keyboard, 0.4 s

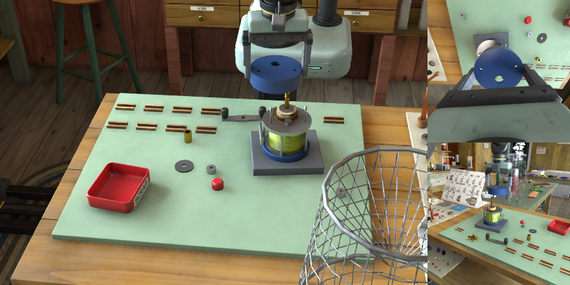R 104 629 1090, -1 100 0, -100 -1 -1, 102. Base. Camera 855, -2 59 80, 100 3 0

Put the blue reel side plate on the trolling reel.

> d23 f10 s3 x9
